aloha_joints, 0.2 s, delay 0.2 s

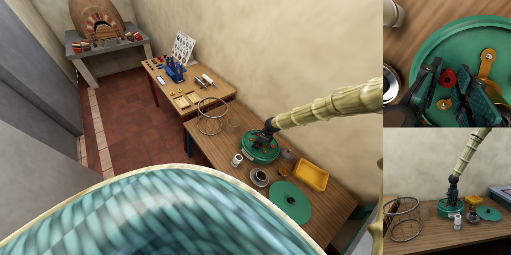R joints 111 -5 20 91 -39 -26 -48, 739 1 833, 0 0 -100, 100 10 0, 24. Torso joints 780. Base. Camera 105 49 1621, 46 40 -79, 66 -75 0
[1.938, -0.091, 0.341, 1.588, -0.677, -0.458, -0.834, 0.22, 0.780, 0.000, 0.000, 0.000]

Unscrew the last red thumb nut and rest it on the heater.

[1.904, -0.107, 0.318, 1.566, -0.665, -0.433, -0.794, 0.13, 0.780, 0.000, 0.000, 0.000]
